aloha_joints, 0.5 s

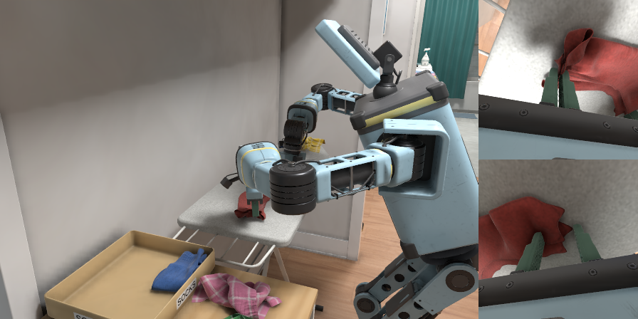R joints 123 38 -108 122 -95 69 -59, 416 -116 896, 7 11 -99, -59 -80 -13, 46. L joints 114 52 -94 115 93 -72 80, 458 186 912, 1 -25 -97, 31 -92 24, 4. Torso joints 418. Base. Camera 155 1249 1466, 30 -90 -33, -95 -32 -1
[1.984, 0.908, -1.647, 1.999, 1.619, -1.260, 1.395, 0.04, 2.147, 0.655, -1.877, 2.133, -1.666, 1.207, -1.022, 0.42, 0.418, 0.000, 0.000, 0.000]

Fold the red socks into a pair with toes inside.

[1.985, 0.907, -1.647, 1.998, 1.620, -1.262, 1.393, 0.02, 2.137, 0.639, -1.874, 2.115, -1.671, 1.198, -1.022, 0.24, 0.417, 0.000, 0.000, 0.000]
